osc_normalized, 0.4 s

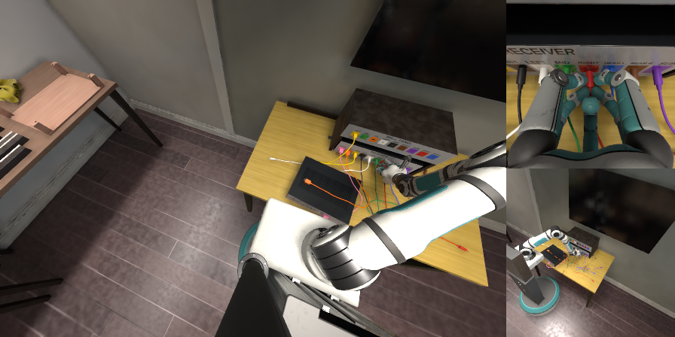R 618 -308 811, 72 1 -70, -56 -59 -58, 18, tips 0 -22 146, 21 -7 146, 6 5 143, 12 -17 93, -8 -4 143. Base. Camera -2 207 1638, 39 16 -91, 37 -93 0

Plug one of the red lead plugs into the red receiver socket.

[0.066, 0.004, 0.019, 0.000, 0.000, 0.000, 0.78, 0.000, 0.000, 0.000, 0.000, 0.000, 0.000, 0.000, 0.000, 0.000, 0.000, 0.000, 0.000, 0.000, 0.000, 0.000, 0.000, 0.000, 0.000]
